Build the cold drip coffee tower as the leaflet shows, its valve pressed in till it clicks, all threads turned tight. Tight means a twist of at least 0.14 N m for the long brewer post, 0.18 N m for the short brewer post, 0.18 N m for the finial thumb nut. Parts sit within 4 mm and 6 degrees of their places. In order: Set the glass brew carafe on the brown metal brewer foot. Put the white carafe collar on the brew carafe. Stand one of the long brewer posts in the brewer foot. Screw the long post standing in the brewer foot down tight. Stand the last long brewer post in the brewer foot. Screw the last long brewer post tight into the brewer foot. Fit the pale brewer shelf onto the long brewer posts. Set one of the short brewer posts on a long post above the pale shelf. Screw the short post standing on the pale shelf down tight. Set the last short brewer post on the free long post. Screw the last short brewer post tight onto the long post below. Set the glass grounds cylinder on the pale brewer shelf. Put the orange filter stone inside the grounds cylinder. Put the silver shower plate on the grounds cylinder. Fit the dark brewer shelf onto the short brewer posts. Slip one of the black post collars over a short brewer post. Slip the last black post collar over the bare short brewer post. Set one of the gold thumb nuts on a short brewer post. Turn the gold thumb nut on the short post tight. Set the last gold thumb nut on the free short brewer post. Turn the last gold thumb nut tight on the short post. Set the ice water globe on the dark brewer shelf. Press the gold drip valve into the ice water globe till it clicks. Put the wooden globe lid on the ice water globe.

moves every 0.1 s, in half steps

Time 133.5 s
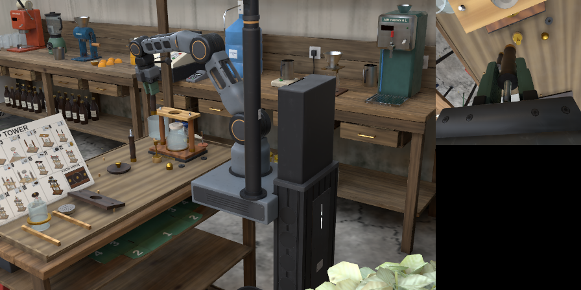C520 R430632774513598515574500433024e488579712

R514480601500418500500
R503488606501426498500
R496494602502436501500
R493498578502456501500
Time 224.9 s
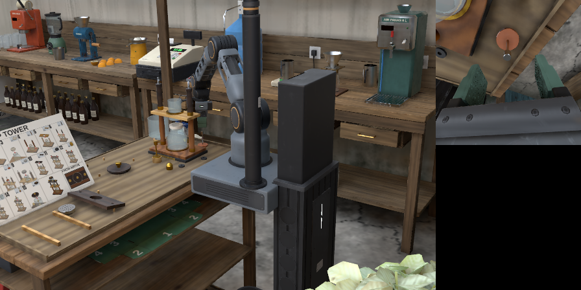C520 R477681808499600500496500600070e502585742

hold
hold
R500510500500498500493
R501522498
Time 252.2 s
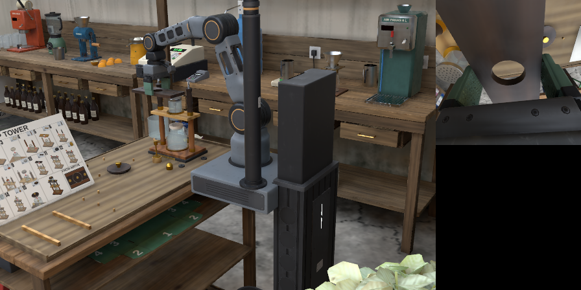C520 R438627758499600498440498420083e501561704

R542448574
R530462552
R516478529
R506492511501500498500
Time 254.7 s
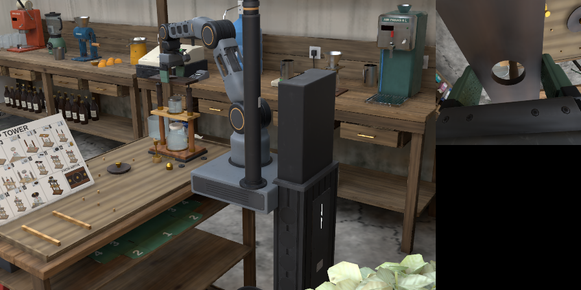C520 R449625788499600500440499420083e498568719

R500524500
R500526500
R500520500
R500512500
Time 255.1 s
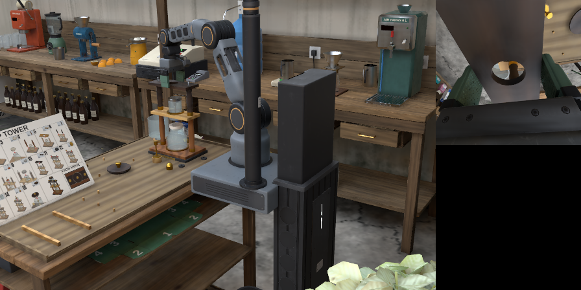C520 R449629788499600500440499420083e498569720

R500504500
hold
hold
R500502500500500500511
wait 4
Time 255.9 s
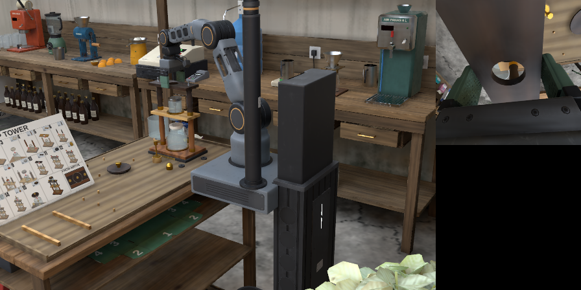C520 R449630788499600500440500420090e498569720

hold
R500496500
R500488500
R505472493
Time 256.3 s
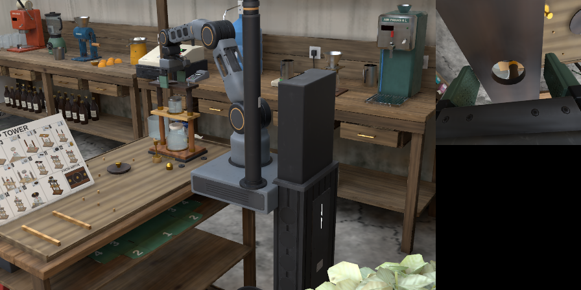C520 R449629788499600500440499420094e498569720

R514454482500496500500
R522440459499484497500
R527432431499468497500
R524440406499456497500
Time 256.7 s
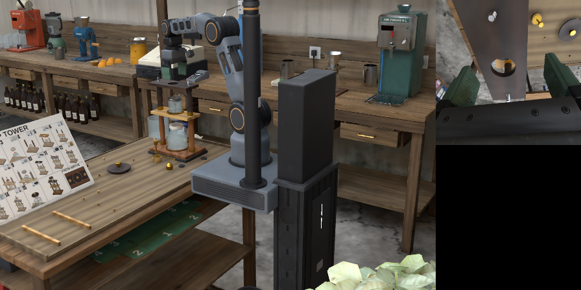C520 R453617780500600500450500414094e503563712

R518458390498446495500
R509488387499438493500
R503524390499434493500
R501560409499432493500
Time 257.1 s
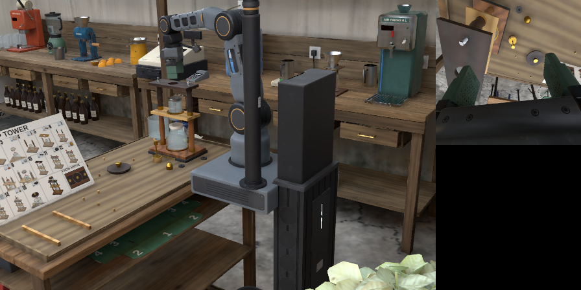C520 R455613759504600500484501401094e512557696

R500592437499430493500
R501612466500430494500
R500620485502432496500
R500620494501438498500
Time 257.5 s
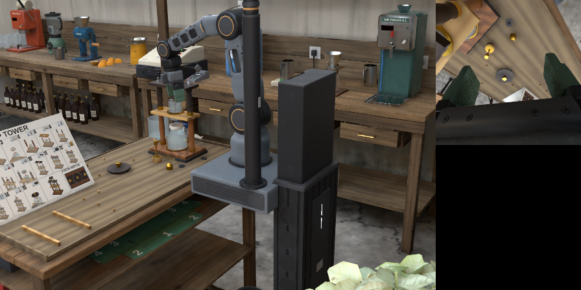C520 R456636748508600504541500409094e512557694

R500620500501444498500
R499622502501452498500
R499620502502460501500
R500620500502474501500
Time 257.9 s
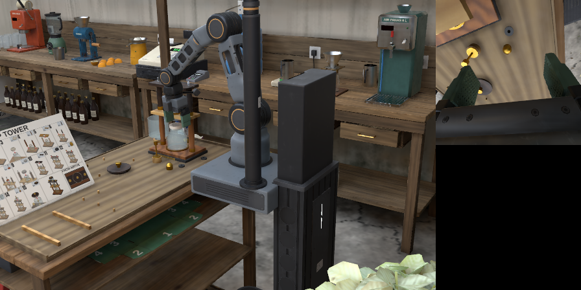C520 R455662748507599507571500429094e503560701

R500620500
R500618500500498500500
R500614500
R502594501
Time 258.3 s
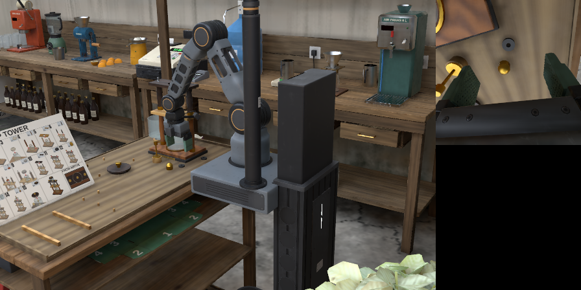C520 R455688747507599507574500433094e489569712

R499564502
R500534500
R500514500
hold
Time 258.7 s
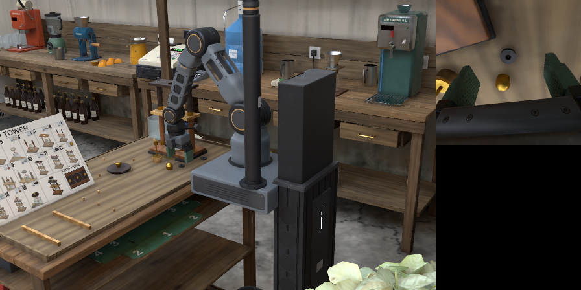C520 R455697747507599507574500433094e484574717

hold
hold
R502510501500500500460
R502522501500500500460
R501532503500500500460
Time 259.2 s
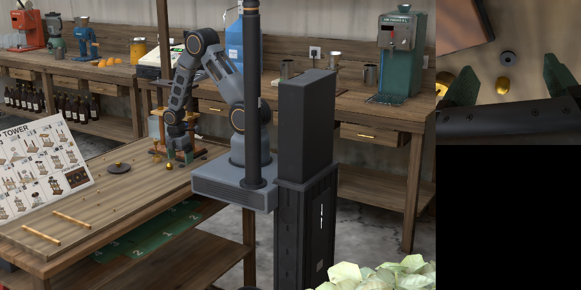C520 R456699748507599508574500433088e483575718

R501534503500500500460
R501528503500500500463
R501518503
R501508503
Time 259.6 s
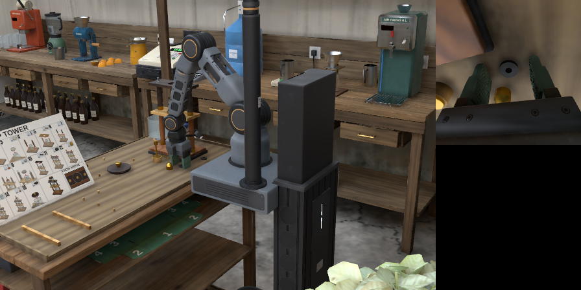C520 R456705748507599507574500433052e480579721

hold
R500500500
hold
hold
hold
R500500500500500500495
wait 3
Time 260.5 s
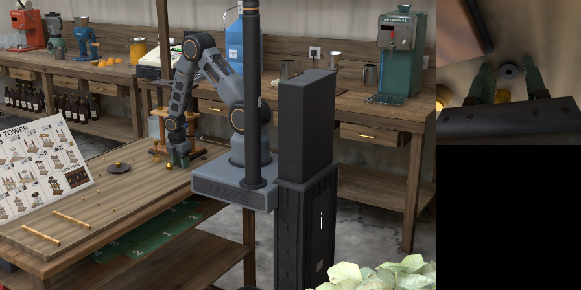C520 R456705748507599507574500433038e480580721

R500500500500500500495
hold
R500500500500500500495
hold
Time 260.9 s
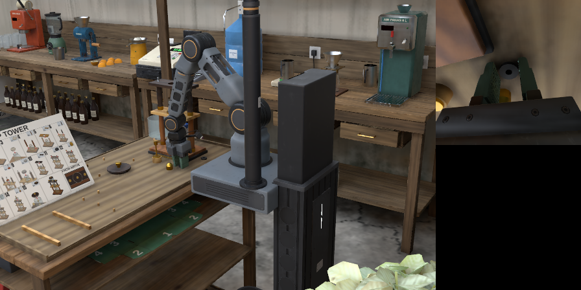C520 R456705748507599507574500433028e480580721

R500500500500500500495
hold
R500500500500500500495
hold
R500496500500500500495
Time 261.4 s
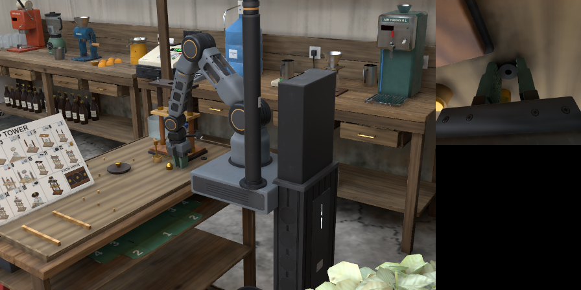C520 R456705748507599507574500433025e480580721

R500488500
R501470498
R504446495
R507418494500498500500
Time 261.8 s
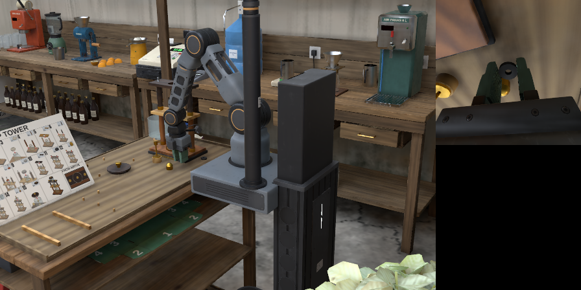C520 R456697748507599508574500433025e484575718

R511396489500496500500
R512382488500494500500
R514378488500494500500
R514378488498494499500
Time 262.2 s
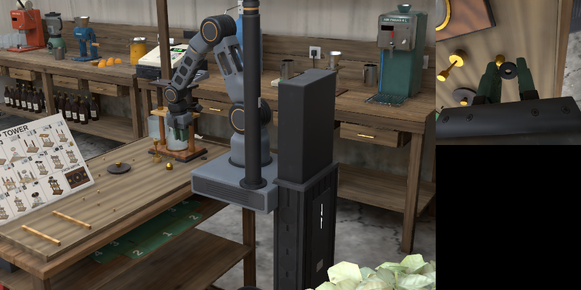C520 R459672745506599508577501436025e499563705

R514378488498492499500
R511378494498490499500
R508378501501490498500
R503378514501492498500
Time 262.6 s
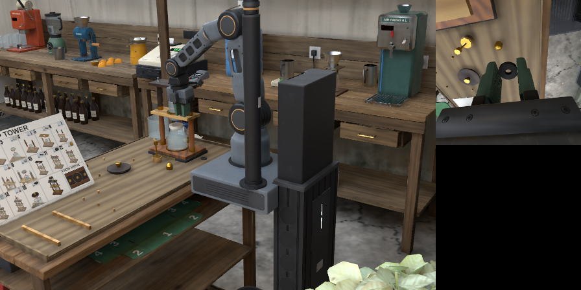C520 R461646744506599509581501441025e513557693

R499380528498490499500
R493390547498490499500
R486402568500490500500
R474418587500490500505
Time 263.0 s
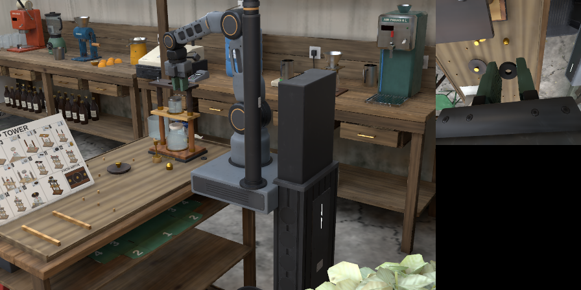C520 R459624755505600508585500447025e516556691

R462436599501490498500
R450458607501492498500
R441478610502492501500
R434494605502492501500
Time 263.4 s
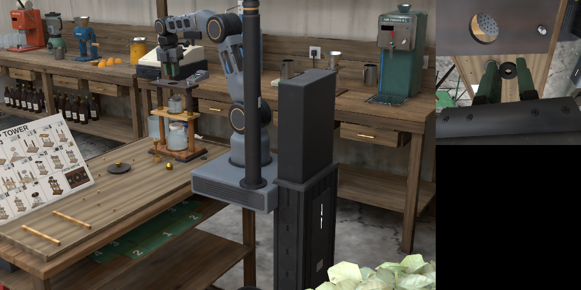C520 R449615777505600508588500453025e504561707

R434508600502494501500
R436516590500496500500
R441518577500496500500
R455516559502496501500
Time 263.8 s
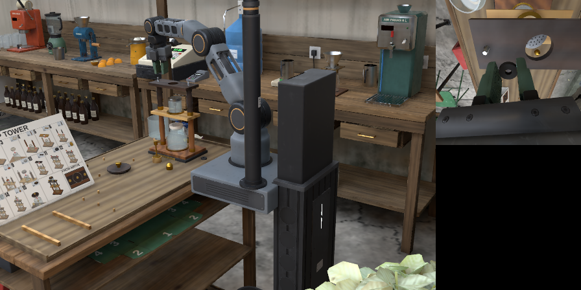C520 R437617793505600508590499456025e489576724

R471514538
R485508520
hold
hold
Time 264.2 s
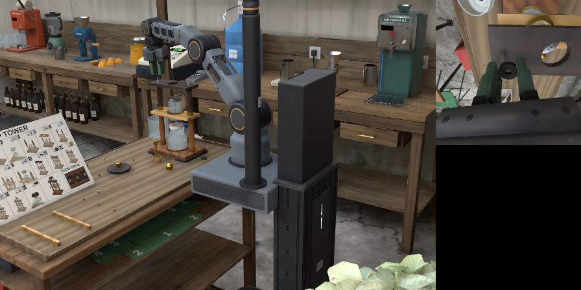C520 R433619798504599509590500456025e485582729

hold
R500502506
R497506512
R496508514
R497508512
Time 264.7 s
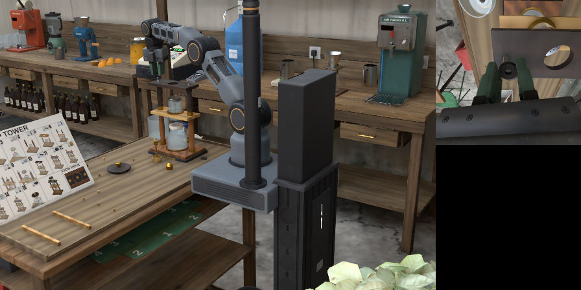C520 R433620800504599509590500456025e484585731

R497508507
R498506504
R500508500
R500510500
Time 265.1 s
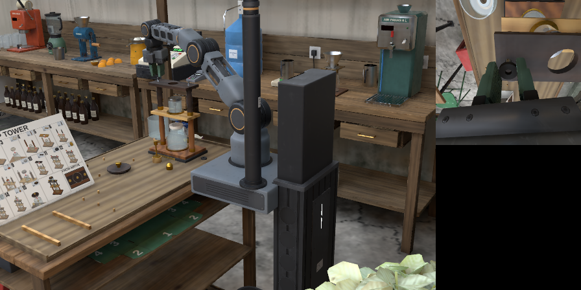C520 R433621801504599509590500456025e484586732

R500512500
R500512500
hold
hold
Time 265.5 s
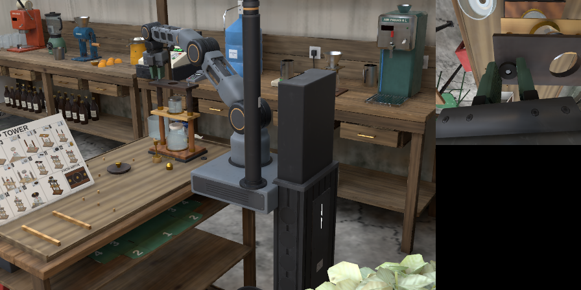C520 R433623801504599509590500456025e484585732

hold
R500504500
R500508500
R500512500
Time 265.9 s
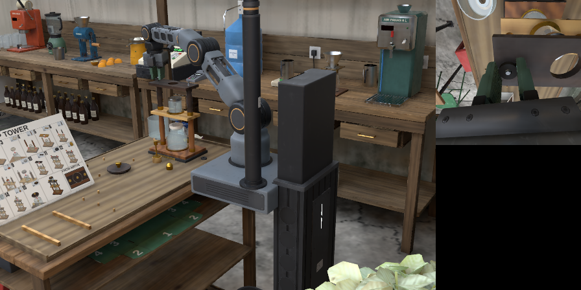C520 R433625801504599509590500456025e484585731

R500514500
R500512500
R500508500
hold
